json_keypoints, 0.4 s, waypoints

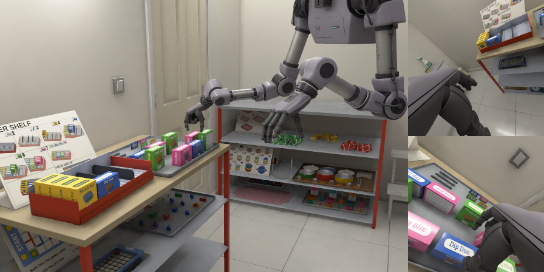R 488 -446 138, 0 0 -100, 68 -74 0, 36, tips 15 12 124, 24 81 126, 5 44 74, -11 40 66, -27 38 60. L 380 280 268, 0 0 -100, -100 0 0, 96, tips 15 12 123, 26 -105 124, 5 -106 125, -16 -106 122, -40 -102 103. Base. Camera 890 1312 558, -24 -94 -25, -97 25 -1
{"right": {"points": [488.2, -446.0, 258.0, 469.2, -425.3, 138.1, 507.0, -466.3, 138.0], "thumb": [14.7, 11.7, 124.3], "index": [23.6, 81.3, 125.7], "middle": [5.0, 43.7, 74.1], "ring": [-11.3, 40.2, 65.7], "little": [-27.1, 38.0, 59.5]}, "left": {"points": [380.0, 279.6, 388.4, 322.0, 279.6, 268.4, 438.0, 279.6, 268.4], "thumb": [15.0, 12.0, 123.1], "index": [25.9, -105.4, 124.4], "middle": [5.0, -106.2, 125.3], "ring": [-16.1, -106.3, 121.7], "little": [-39.7, -102.0, 103.2]}, "base": [0.0, 0.0, 0.000]}

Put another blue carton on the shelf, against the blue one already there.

{"right": {"points": [488.2, -447.2, 200.9, 469.1, -426.4, 81.0, 507.0, -467.6, 80.9], "thumb": [14.8, 10.8, 124.3], "index": [23.3, 81.0, 125.7], "middle": [5.0, 43.7, 74.2], "ring": [-11.4, 40.2, 65.8], "little": [-27.1, 38.0, 59.6]}, "left": {"points": [380.1, 279.7, 388.4, 322.1, 279.7, 268.4, 438.1, 279.7, 268.4]}, "base": [-0.4, -0.3, 0.000]}
